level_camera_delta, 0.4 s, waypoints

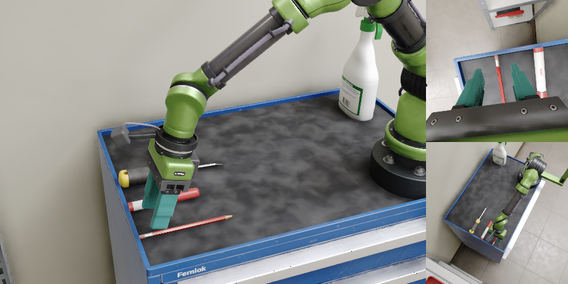R -98 618 757, -27 96 -10, -35 0 94, 46. Camera 672, 0 53 85, 100 0 0

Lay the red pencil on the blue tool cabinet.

R455482477480497554500
